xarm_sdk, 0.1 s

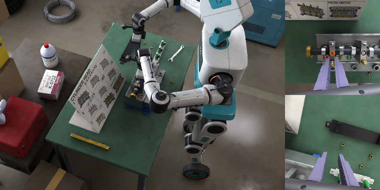R 486 -246 921, -1 0 -100, -14 -99 0, 32. L 433 61 978, 0 0 -100, -12 -99 0, 12. Base. Camera 401 1168 2517, 1 -56 -83, -100 -8 4
right.set_servo_cartesian([485.6, -246.2, 921.4, -179.9, 0.4, -7.8])
right.set_gripper_position(215)
left.set_servo_cartesian([433.1, 60.9, 978.4, 180.0, 0.2, -7.0])
left.set_gripper_position(80)
base.move(0.0, 0.0, 0.0)

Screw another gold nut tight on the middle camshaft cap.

right.set_servo_cartesian([485.4, -246.0, 922.0, -179.9, 0.4, -7.8])
left.set_servo_cartesian([432.7, 61.8, 978.5, 180.0, 0.2, -35.6])
left.set_gripper_position(0)
